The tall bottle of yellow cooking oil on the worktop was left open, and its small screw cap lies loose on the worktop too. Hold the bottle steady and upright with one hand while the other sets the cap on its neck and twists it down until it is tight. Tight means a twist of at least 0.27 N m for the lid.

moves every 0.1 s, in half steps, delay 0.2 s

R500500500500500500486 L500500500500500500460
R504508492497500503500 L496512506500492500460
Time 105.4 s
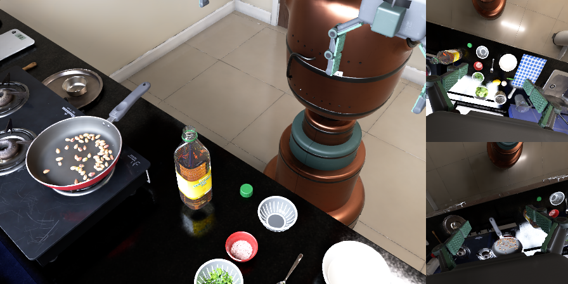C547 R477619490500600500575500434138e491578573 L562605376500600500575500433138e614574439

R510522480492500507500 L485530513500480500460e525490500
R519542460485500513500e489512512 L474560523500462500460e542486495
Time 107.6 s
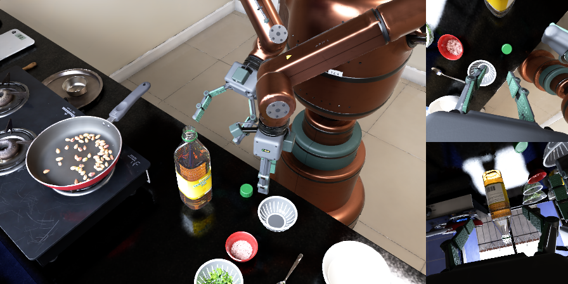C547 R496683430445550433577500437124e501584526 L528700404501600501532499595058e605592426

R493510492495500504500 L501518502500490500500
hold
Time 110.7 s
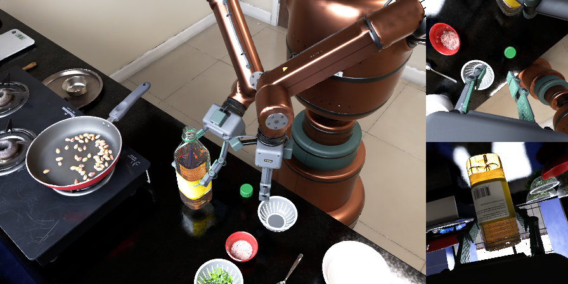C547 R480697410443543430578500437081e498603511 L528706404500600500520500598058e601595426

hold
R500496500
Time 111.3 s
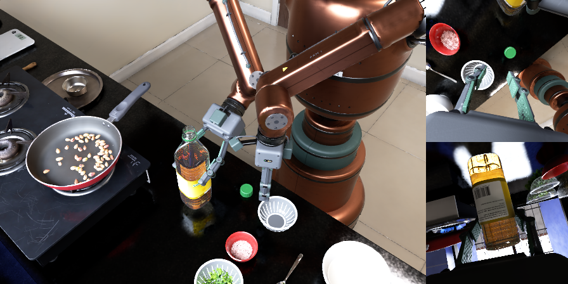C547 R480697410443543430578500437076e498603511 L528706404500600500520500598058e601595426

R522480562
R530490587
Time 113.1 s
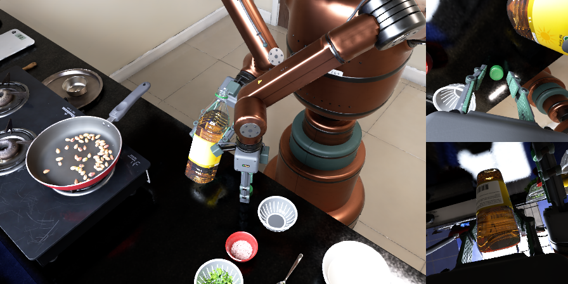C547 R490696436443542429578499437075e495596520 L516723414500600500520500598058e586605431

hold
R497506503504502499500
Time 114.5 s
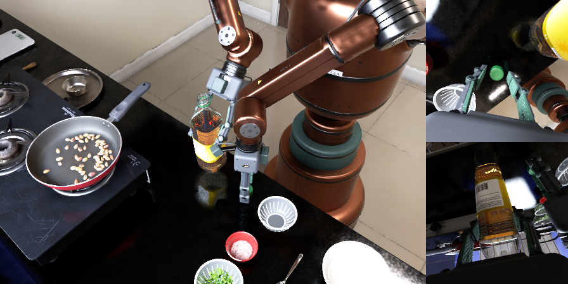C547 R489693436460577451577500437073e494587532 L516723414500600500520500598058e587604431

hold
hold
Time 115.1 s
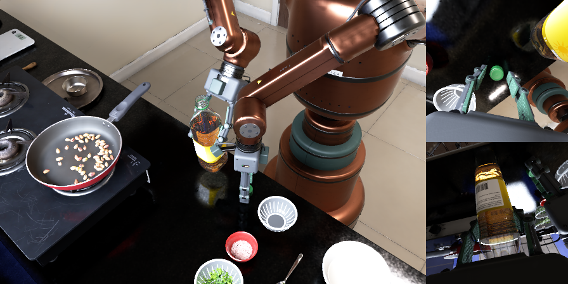C547 R489694436462580453578500437073e492589533 L516723414500600500520500598058e587604431

hold
hold
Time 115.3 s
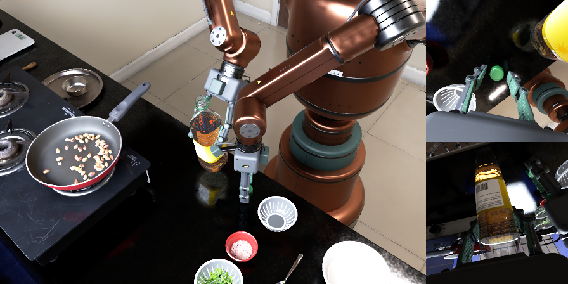C547 R489694436462580453578500437073e492589533 L516723414500600500520500598058e587604431

hold
R503494503
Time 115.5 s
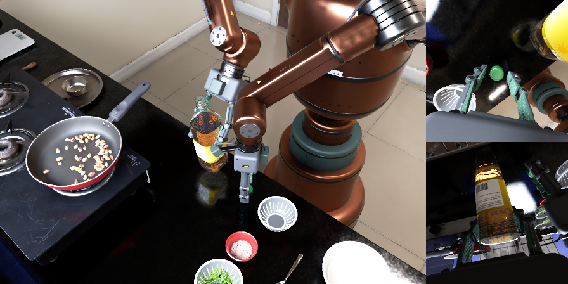C547 R489694436462580453578500437073e492589533 L516723414500600500520500598058e587604431

hold
hold
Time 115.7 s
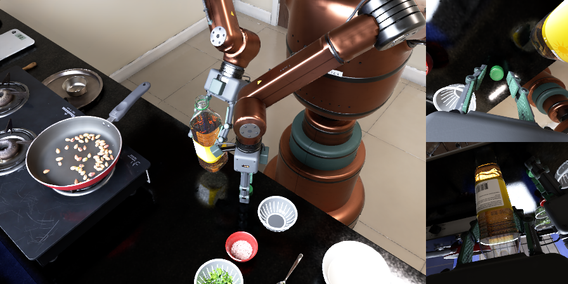C547 R489694436462580453578500437073e492589533 L516723414500600500520500598058e587604431

hold
hold
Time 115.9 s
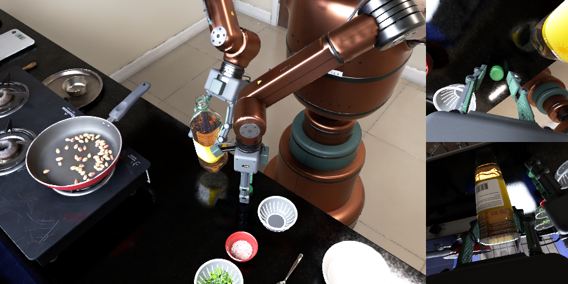C547 R489694436462580453578500437073e492589533 L516723414500600500520500598058e587604431

hold
hold
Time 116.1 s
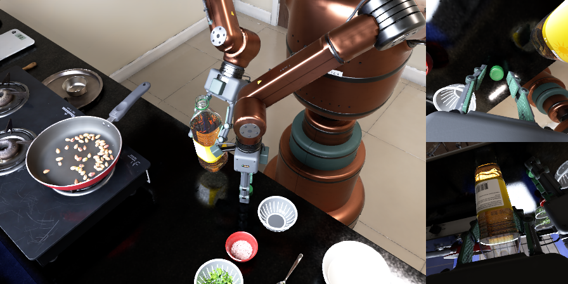C547 R489694436462580453578500437073e492589533 L516723414500600500520500598058e587604431

R501496502493500504500
R501498502487500511500
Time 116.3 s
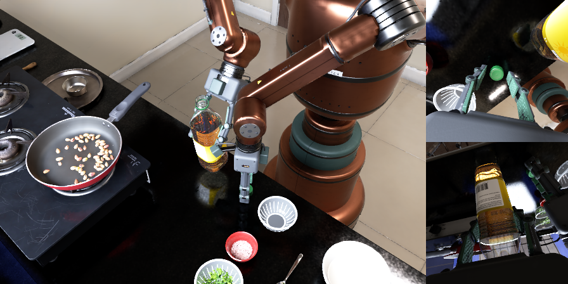C547 R489694436462580453578500437073e492589533 L516723414500600500520500598058e587604431

R503504501485500513500
R503506501488500510500
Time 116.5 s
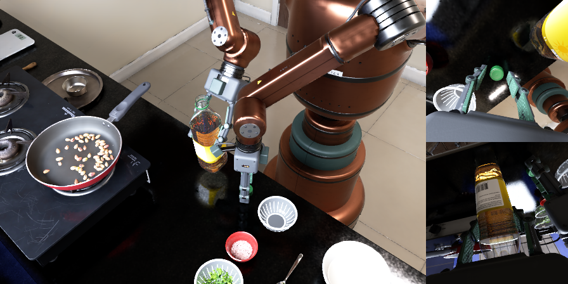C547 R488694436461578451578500437073e492589533 L516723414500600500520500598058e587604431

R503508501
R501506502
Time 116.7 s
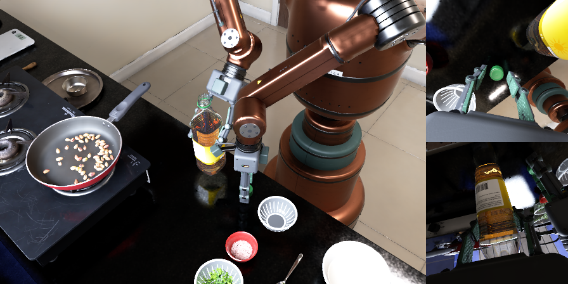C547 R489695436457574447578500437073e494588531 L516723414500600500520500598058e587604431

R503502501
hold
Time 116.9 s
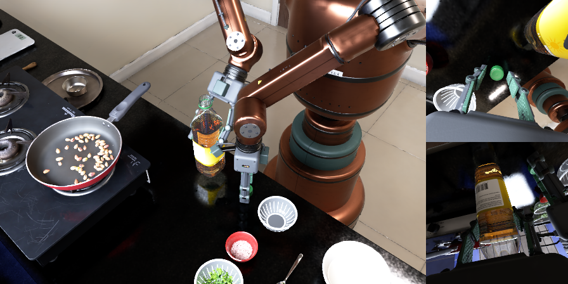C547 R489696436457572446578500437073e494588530 L516723414500600500520500598058e587604431

hold
hold
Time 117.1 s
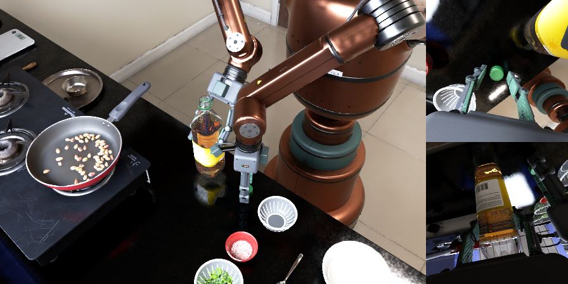C547 R488696436456572447578500437073e494589530 L516723414500600500520500598058e587604431

hold
R501500502498500501525
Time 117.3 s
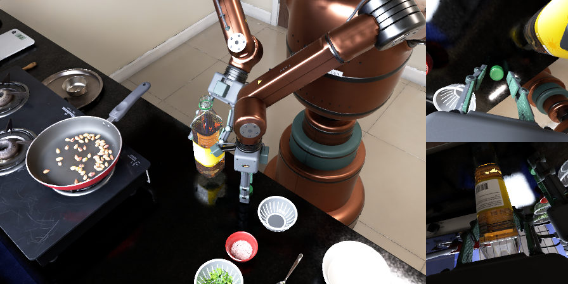C547 R489697436456572447578501437073e494589529 L516723414500600500520500598058e586604431

hold
hold
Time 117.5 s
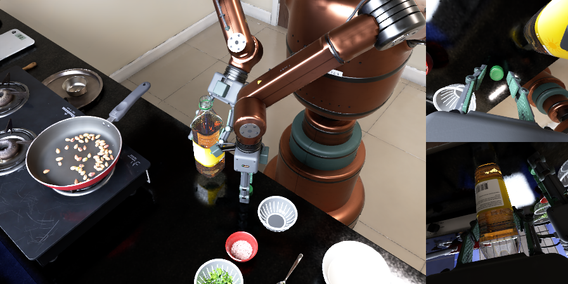C547 R489697436456572446578500437073e494589529 L516723414500600500520500598058e587604431

hold
hold
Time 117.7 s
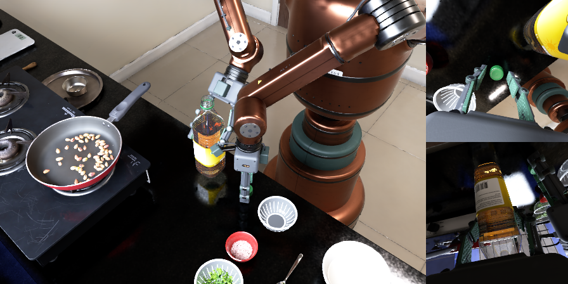C547 R489696436456571446578500437082e494589529 L516723414500600500520500598058e587604431

hold
R501500502498500501500
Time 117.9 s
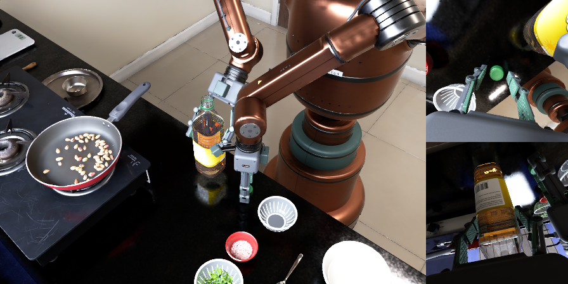C547 R489697436456572446578500437098e494589529 L516723414500600500520500598058e587605431

R501502504492500507500e508498491
R501502504485500513500
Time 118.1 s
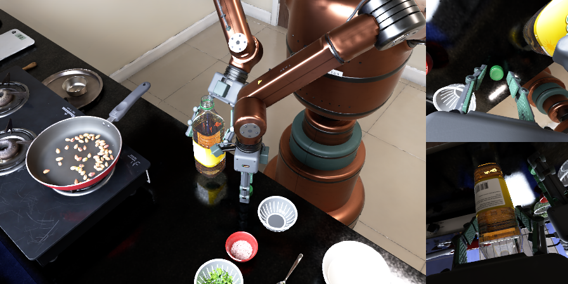C547 R489697436456572446578500437098e494589529 L516723414500600500520500598058e586605431

R506502504479500519500
R507500502473500521500
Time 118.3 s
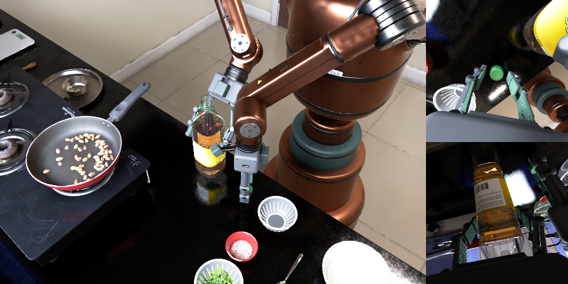C547 R489697436454569444578500437098e494589529 L516723414500600500520500598058e587605431

R505502503469500522500
R505500503471500522500
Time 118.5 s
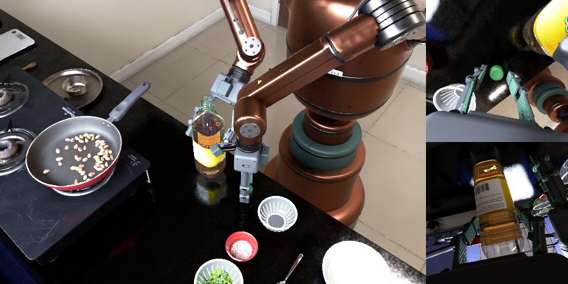C547 R489697436451563440578501437098e495589527 L516723414500600500520500598058e586604431

R505500503477500520500
R506498500483500514500
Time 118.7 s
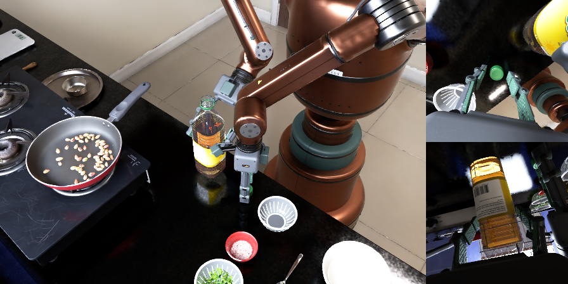C547 R489697437447553434578500437098e494592525 L516723414500600500520500598058e586605431

R504498501490500507500e507512481
hold
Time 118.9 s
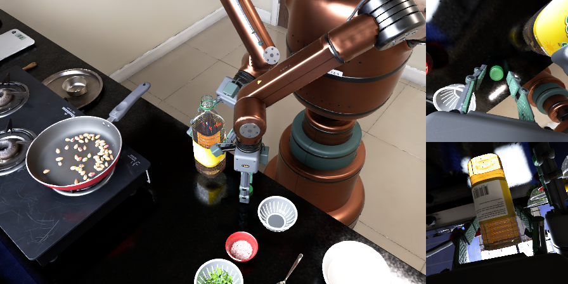C547 R490697437444546431578500437098e494595522 L516723414500600500520500598058e586605431

hold
hold
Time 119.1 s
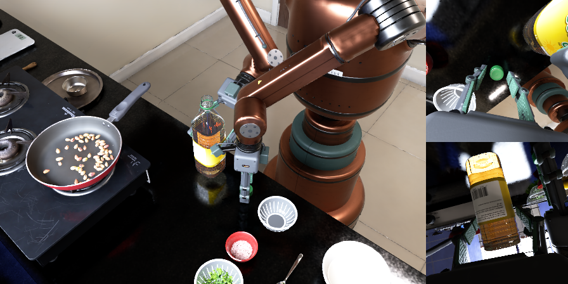C547 R490697437443543430578500437098e494597520 L516723414500600500520500598058e587604431

hold
hold
hold
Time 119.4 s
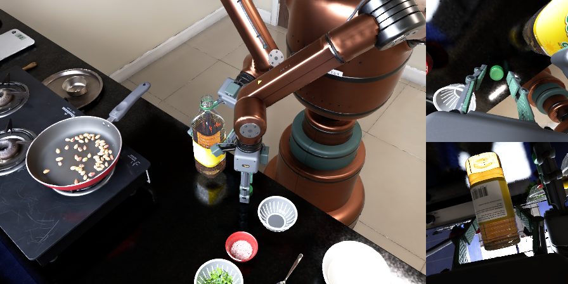C547 R490697437443542430578500437098e495597520 L516723414500600500520500598058e587604431

hold
R500500500500500500473 L500500500500500500474
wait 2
L501498502
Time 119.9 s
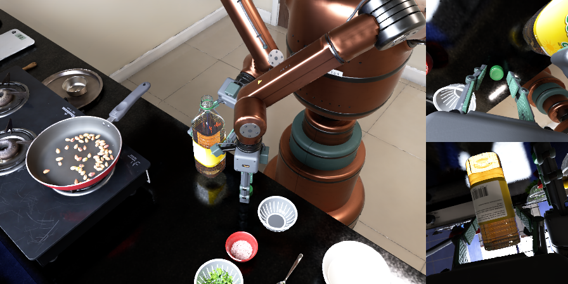C547 R490697437443542430578500437098e495597520 L516723414500600500520500598057e587605431

hold
L503498501500500500494
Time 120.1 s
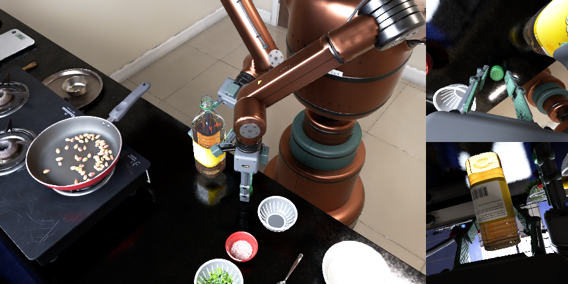C547 R490697437443542430578500437087e495597519 L516723414500600500520500598042e586605431

hold
hold
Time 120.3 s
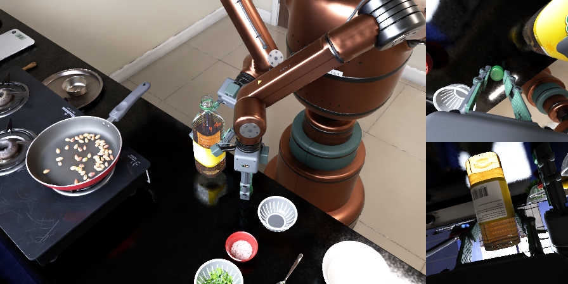C547 R490697437443542430578500437077e495597519 L516723414500600500520500598036e586604431

L498488501
R500500500500500500496 L499466503500502500500
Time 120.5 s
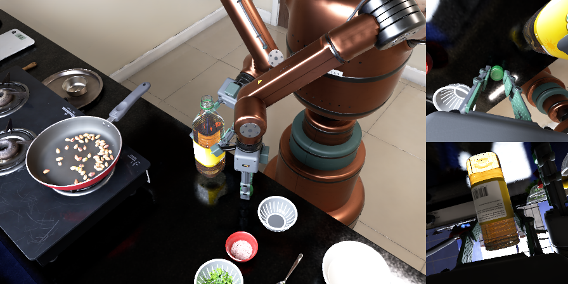C547 R490697437443542430578500437074e495597519 L516723414500600500520500598035e587604431

L494432506498504501500
L490402514500506500500
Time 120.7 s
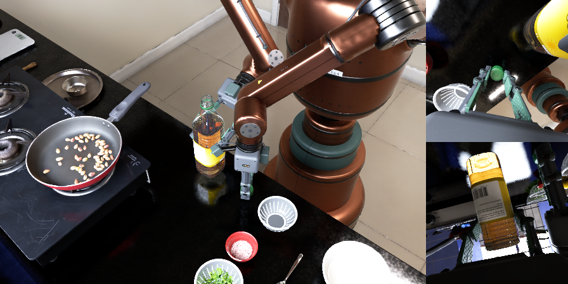C547 R490697437443542430578500437074e495597519 L516723414500600500520500598035e587604431

L484382522500508500500e523448520
L480376529500510500500e519448526
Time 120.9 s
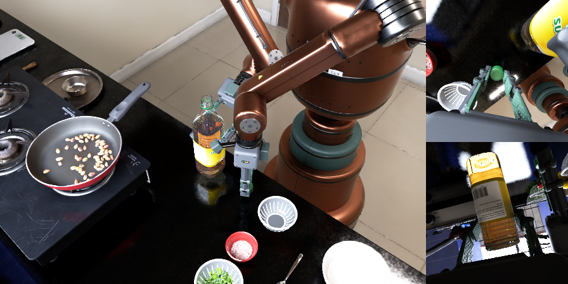C547 R490697437443542430578500437074e495597519 L516718415500600500521500598035e588602431

L477374533500510500500e514452529
L474376536499510498500e510460530
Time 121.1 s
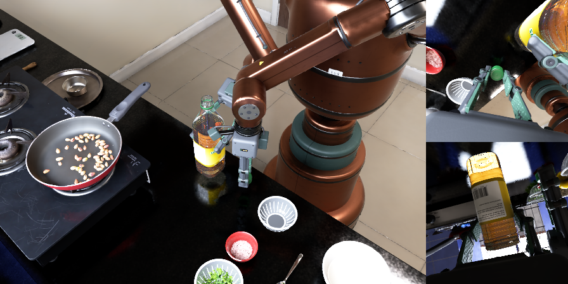C547 R490697437443542430578500437073e495597519 L515708416500600500524500597035e591597433

L472376538501508497500e507464534
L472378538502508499500e500468534
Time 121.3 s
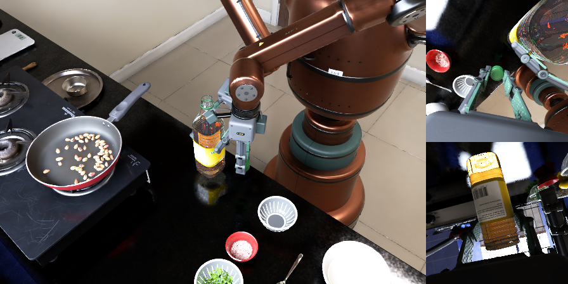C547 R490697437443542430578500437073e495597519 L513697419499600500527501596035e592592435

L471376541502508499500
L469378541500510500500
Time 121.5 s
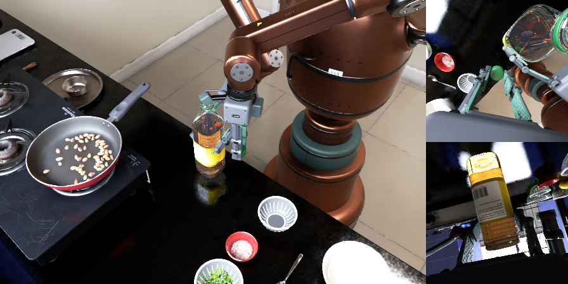C547 R490697437443542430578500437073e495597519 L510686422500600499529501596035e593589438

L465380541500510500500
L457384543500508500500
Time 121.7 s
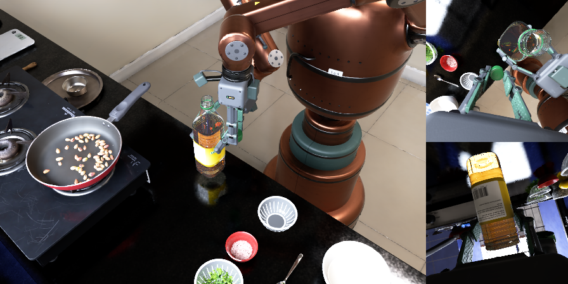C547 R490697437443542430578500437073e495597519 L508675426500600500532500595035e593586441

L450400541500508500500e453504551
L441426538500506500500
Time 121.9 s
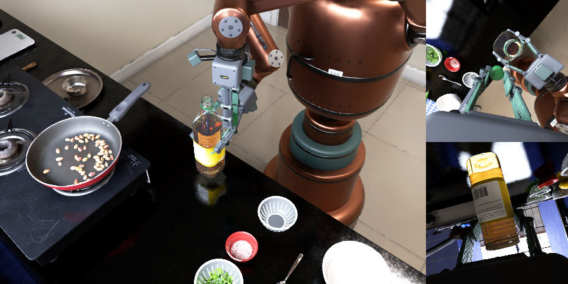C547 R490697437443542430578500437073e495597519 L505664429500600500535500594035e592585444

L443458531500506500500
L450488520500504500500
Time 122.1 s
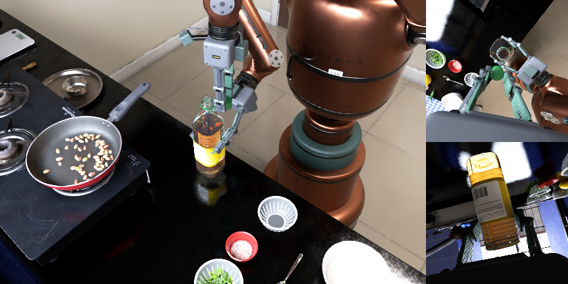C547 R490697437443542430578500437073e495597519 L500654433500600500537500593035e588585448

L466504511
L480506504
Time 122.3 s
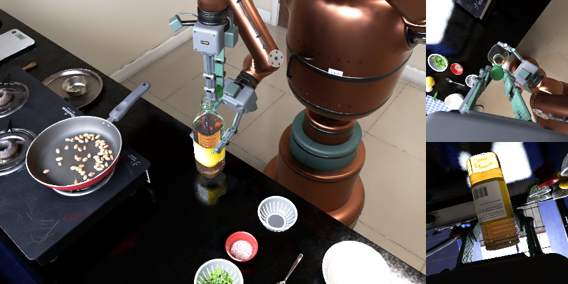C547 R490697437443542430578500437073e495597519 L495649436500600500539500592035e583587453

hold
hold
